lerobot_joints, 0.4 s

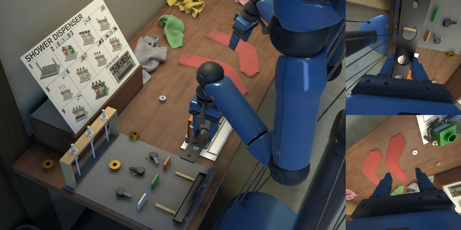R joints 16 -15 140 0 -111 0, 342 -291 1054, 22 -7 -97, 27 96 0, 64. L joints -25 -18 130 0 -113 -64, 290 118 988, 0 0 -100, 100 1 0, 45. Torso joints 816. Base. Camera -10 925 1910, 32 -63 -71, -89 -46 1
{"right_j1.pos": 15.9, "right_j2.pos": -15.4, "right_j3.pos": 140.1, "right_j4.pos": -0.2, "right_j5.pos": -111.4, "right_j6.pos": 0.0, "right_grip.pos": 68, "left_j1.pos": -25.2, "left_j2.pos": -17.8, "left_j3.pos": 130.4, "left_j4.pos": -0.3, "left_j5.pos": -112.6, "left_j6.pos": -64.2, "left_grip.pos": 48, "t1.pos": 815.8, "forward.pos": 0.0, "left.pos": 0.0, "turn_left.pos": 0.0}

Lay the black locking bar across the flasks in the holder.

{"right_j1.pos": 16.0, "right_j2.pos": -15.4, "right_j3.pos": 140.1, "right_j4.pos": -0.1, "right_j5.pos": -111.4, "right_j6.pos": -0.1, "right_grip.pos": 68, "left_j1.pos": -39.8, "left_j2.pos": -4.9, "left_j3.pos": 121.6, "left_j4.pos": 0.3, "left_j5.pos": -113.9, "left_j6.pos": -49.4, "left_grip.pos": 37, "t1.pos": 815.9, "forward.pos": -0.1, "left.pos": -0.1, "turn_left.pos": 0.0}
